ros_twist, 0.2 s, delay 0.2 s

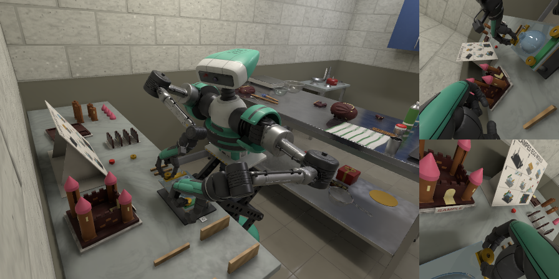R 401 69 93, 0 -1 -100, 64 -77 1, 22, tips 12 29 124, 24 64 125, 6 67 125, -10 43 56, -22 42 51. L 519 366 188, 39 -13 -91, -4 99 -16, 16, tips 17 -26 107, 17 -69 108, 6 -44 74, -10 -40 66, -21 -39 60. Base. Camera 770 788 658, -55 -70 -45, -80 59 7

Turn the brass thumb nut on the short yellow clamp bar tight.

right_twist: {linear: {x: -0.002, y: 0.000, z: 0.000}, angular: {x: -0.03, y: 0.00, z: -0.30}}
right_gripper: {position: 0.007}
right_thumb: {thumb_x: 0.005, thumb_y: -0.007, thumb_z: 0.003}
right_index: {index_x: 0.000, index_y: 0.000, index_z: 0.000}
right_middle: {middle_x: 0.000, middle_y: 0.000, middle_z: 0.000}
right_ring: {ring_x: 0.000, ring_y: 0.000, ring_z: 0.000}
right_little: {little_x: 0.000, little_y: 0.000, little_z: 0.000}
left_twist: {linear: {x: 0.000, y: 0.000, z: 0.000}, angular: {x: 0.00, y: 0.00, z: 0.00}}
left_gripper: {position: 0.016}
left_thumb: {thumb_x: 0.000, thumb_y: 0.000, thumb_z: 0.000}
left_index: {index_x: 0.000, index_y: 0.000, index_z: 0.000}
left_middle: {middle_x: 0.000, middle_y: 0.000, middle_z: 0.000}
left_ring: {ring_x: 0.000, ring_y: 0.000, ring_z: 0.000}
left_little: {little_x: 0.000, little_y: 0.000, little_z: 0.000}
cmd_vel: {linear: {x: 0.000, y: 0.000}, angular: {z: 0.00}}
